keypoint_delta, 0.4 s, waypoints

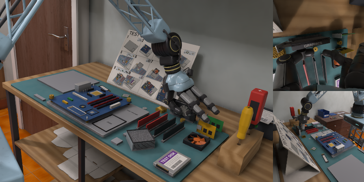R 222 466 907, 36 93 -9, 59 -30 -74, 24, tips 0 -25 158, 30 125 157, 0 22 160, -30 125 156. Base. Camera 514, 3 39 92, 100 -8 0

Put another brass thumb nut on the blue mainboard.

R500535500503498498498501504t500500500i500500500m500499500r500500500 B500500500
